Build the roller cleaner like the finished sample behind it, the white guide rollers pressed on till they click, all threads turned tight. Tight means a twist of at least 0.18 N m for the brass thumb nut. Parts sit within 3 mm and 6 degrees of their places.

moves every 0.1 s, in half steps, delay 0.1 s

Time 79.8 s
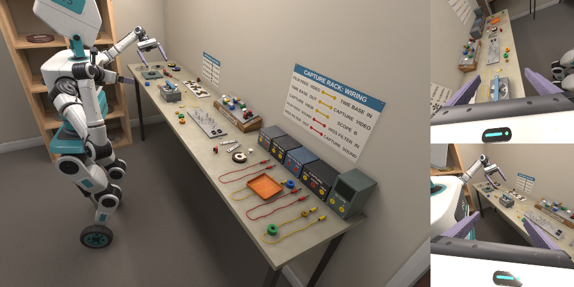C535 R398613541515542589597510479128e396655457 L415638679552558438416520449128e321642701

hold
B503500504
B511500515
B523501530
L502502502 B534501545
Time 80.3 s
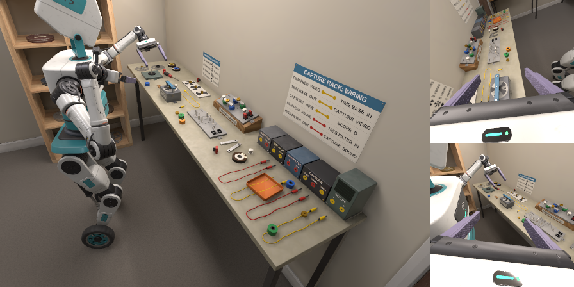C535 R405612546510542590598510485128e406655461 L414638685556558441420520443128e320642702

B543502557
R503500504 L500502502 B549503565
B552503570
L498502502 B553503572
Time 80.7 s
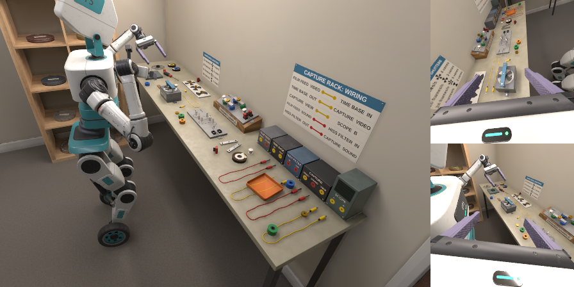C535 R426613565494542590599510502128e444655483 L410638703565558452431520431128e314642703

L498500500 B552504570
B548504564
R498500500 B541502556
B533501545
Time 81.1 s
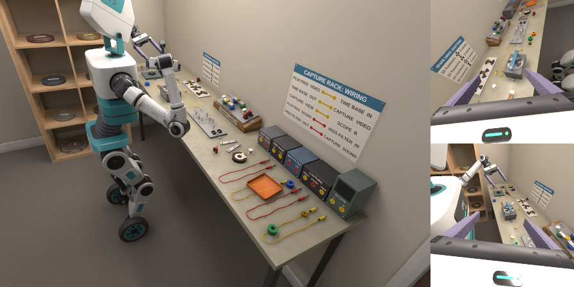C535 R444613590476542587597511522128e478655513 L402639722573558465446519418128e308642703

L499498496 B523501531
B511501515
R497500496 L502500498 B502500507
B499500510
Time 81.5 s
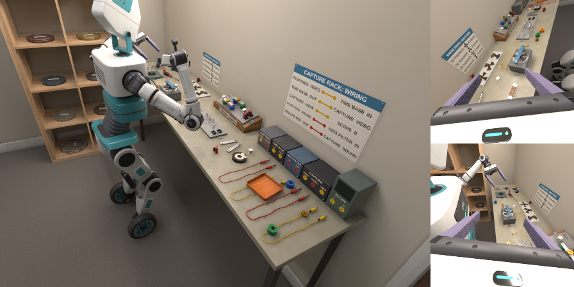C535 R448613598470542586595510528128e487655524 L397638727575558470451520415128e305642703

B499500520
L499500504 B500500531
B500500541
B501500550
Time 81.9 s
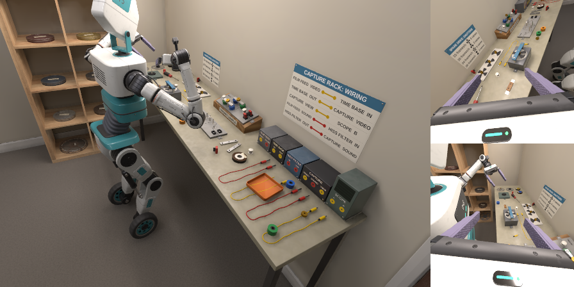C535 R447613604463542583593510536128e492655534 L385638729578558477458520411128e295642696

R500498502 B501500557
L498502500 B500500564
B500500570
R498500498 B500500575
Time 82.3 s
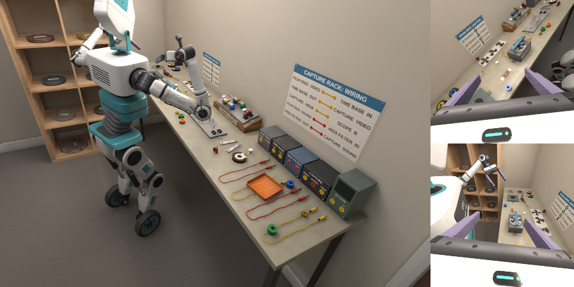C535 R442612618448542574584510553128e499655557 L357638729581558492476520405128e275642679

L500500500 B500500578
B500500580
B500500580
B500500578
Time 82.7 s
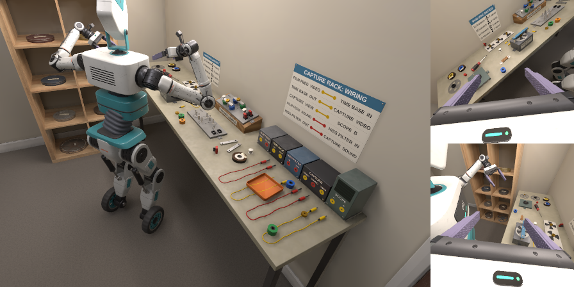C535 R432613633432542560569510571128e502655588 L323638721580558511500520402128e256642653

B500500576
R500500500 B500500572
B500500567
B500500561
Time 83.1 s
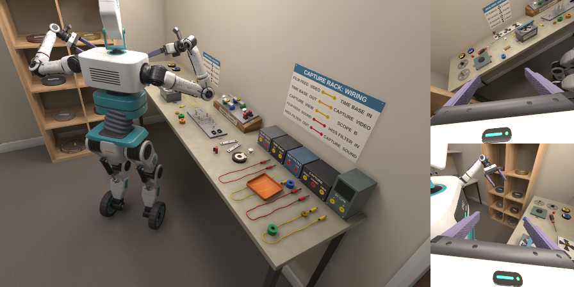C535 R418613646419542542550510586128e498655616 L292638705575558531523520405128e243642626

B500500554
B500500545
L502500502 B500500536
R502500500 B500500526
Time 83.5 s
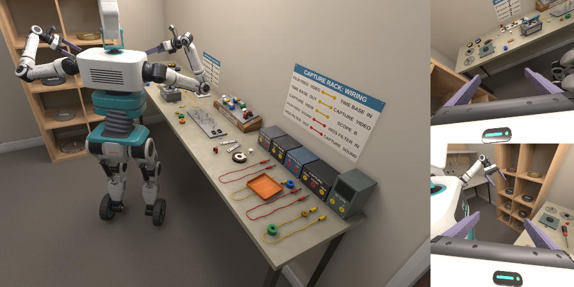C535 R410613651415542531538510592128e492655634 L277638693571558540535520409128e239642607

B500500516
R502500500 L502500502
hold
hold
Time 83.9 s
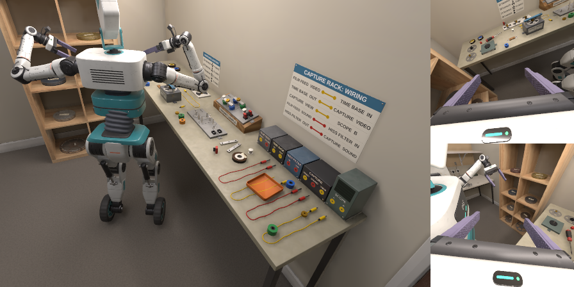C535 R409613652414542529537510592128e491655637 L275638692570558541537520409128e238642603

hold
hold
R505504521495508497460 L522514511500502498460
R513506543493518493460 L546530521499502494460
R520508562491526491460 L564544532501504492460
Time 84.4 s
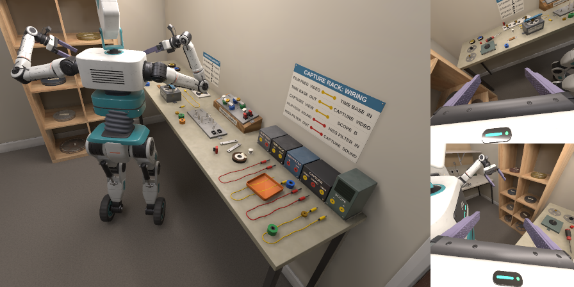C535 R410613656417545533543512590128e493653636 L280641694571557540536519409128e238642603

R523510571488530490500 L575552537500504490500
R524510575486532490460 L579554540500504490460
R524510575486534490460e514460502 L581554540500506490460
R526512577488534490467e507462509 L581554540500504490477
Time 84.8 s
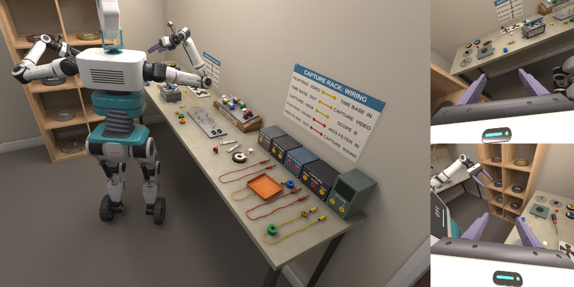C535 R415616672430555546563516576050e497644635 L297653702577552537534516407066e238641606

R526512577488534490500e504464514 L579552540500504490500
R528514575488534490500 L582550542500504490500
R530516574488534490500e500460512 L584548541499506492500
R532520574488534490500e503464508 L587548539499506494500
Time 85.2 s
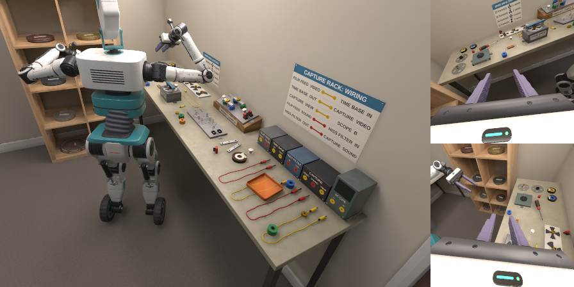C535 R420618686446564554579517559038e497636638 L312663710581547534532513406064e244651617

R536522573489534492500e496470513 L589548538499506494500
R538526575491534493500 L589546537497506494500
R538530575491534493500 L589542535495506497500
R542534574491536493500e496486511 L590538534496508499500
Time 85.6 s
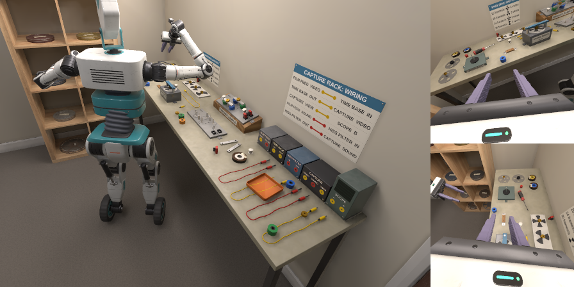C535 R428624703465572560592516536038e495632642 L332673718585545528527510404064e254662631

R544536574491536495500e495482509 L592534532496510501500
R548540575493536497500 L596530529494510503500
R550544575495536497500 L597526527495510505500
R552552573495536495500 L597522525493512507500
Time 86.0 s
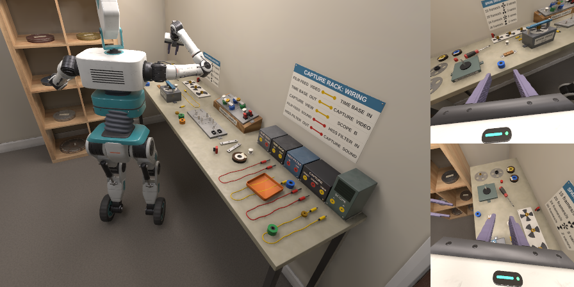C535 R438632719484577562599514509038e493630645 L353680725586546520519506402064e269666645

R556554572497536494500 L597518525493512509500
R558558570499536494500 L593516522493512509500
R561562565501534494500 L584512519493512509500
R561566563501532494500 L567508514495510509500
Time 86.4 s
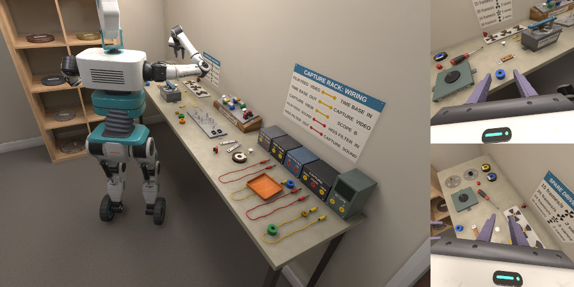C535 R451644734504579561598510482038e490633648 L373684730585552508509501400064e286663659

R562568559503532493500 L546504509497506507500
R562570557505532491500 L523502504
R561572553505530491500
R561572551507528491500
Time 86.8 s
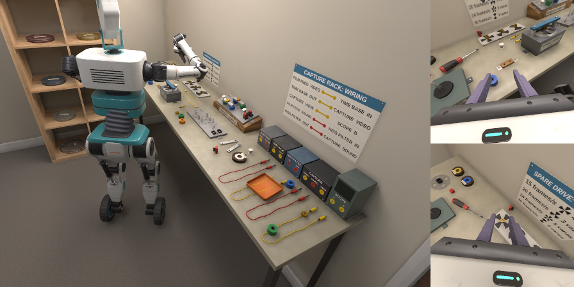C535 R464659747523577559591505459038e486638651 L382685731583556503504500400064e292661663

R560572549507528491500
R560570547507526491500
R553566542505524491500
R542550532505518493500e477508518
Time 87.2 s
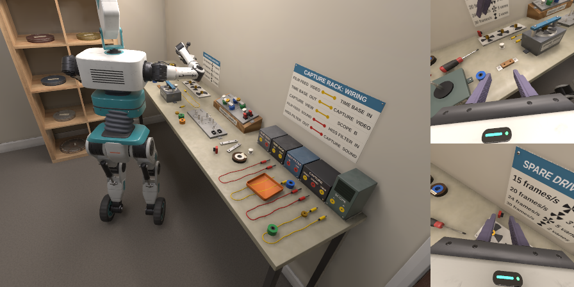C535 R478674758540573556581501441038e480642654 L382685731583556504505500400064e292661663

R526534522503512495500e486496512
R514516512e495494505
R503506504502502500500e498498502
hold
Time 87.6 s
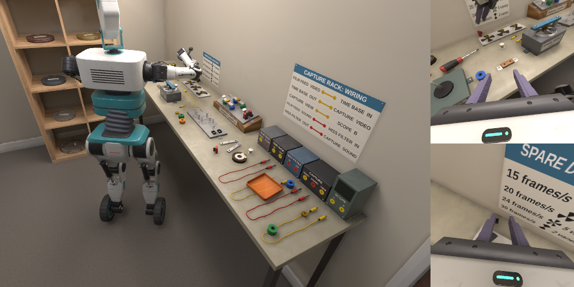C535 R483680762546571554576499435038e479642656 L382685731583556504505500400064e292661663

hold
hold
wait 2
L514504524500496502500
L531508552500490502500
